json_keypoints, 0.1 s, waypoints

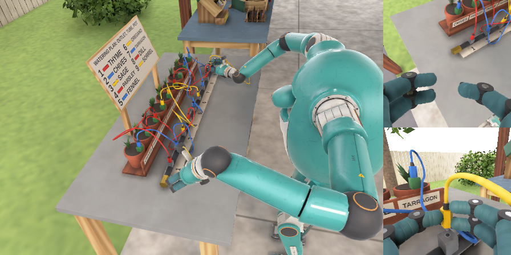R 569 -567 84, 81 -59 0, -59 -81 1, 7, tips 0 -13 129, 12 11 132, -12 11 131. L 430 421 252, 54 -37 -76, -57 -82 0, 26, tips 0 22 130, 12 -21 131, -12 -21 131. Base. Camera 198 961 933, 25 -72 -65, -96 -26 -8
{"right": {"points": [471.3, -496.5, 84.8, 576.5, -555.8, 84.2, 560.7, -577.7, 84.4], "thumb": [0.0, -13.3, 129.1], "index": [11.5, 10.7, 131.6], "middle": [-11.5, 11.0, 131.0]}, "left": {"points": [365.7, 465.1, 343.4, 417.1, 402.4, 252.1, 443.1, 440.1, 252.3], "thumb": [0.0, 22.0, 129.6], "index": [11.5, -20.6, 130.6], "middle": [-11.5, -21.4, 130.6]}, "base": [0.0, 0.0, 0.000]}

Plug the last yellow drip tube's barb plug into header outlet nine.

{"right": {"points": [470.6, -497.8, 85.9, 573.9, -559.7, 85.0, 562.2, -576.0, 84.9], "thumb": [0.0, 3.9, 117.2], "index": [11.5, -5.8, 120.8], "middle": [-11.5, -4.5, 121.3]}, "left": {"points": [366.6, 466.6, 343.3, 418.0, 403.5, 252.3, 444.0, 441.2, 252.3], "thumb": [0.0, 22.7, 129.2], "index": [11.5, -22.1, 130.3], "middle": [-11.5, -21.3, 130.7]}, "base": [0.0, -0.4, 0.000]}
